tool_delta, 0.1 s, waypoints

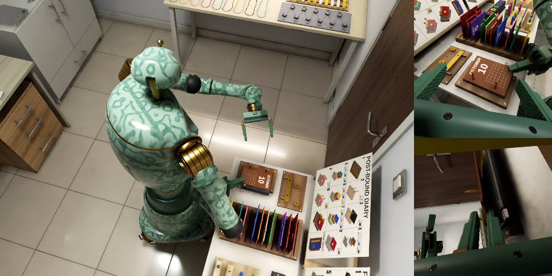R 142 1469 638, 89 13 43, -5 98 -19, 13. L 221 1321 795, 13 45 -88, -98 18 -5, 110. Base. Camera 1521, -1 86 51, 100 2 0

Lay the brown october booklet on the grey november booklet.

R502501493501500501500 L499500500500501500500 B500500500
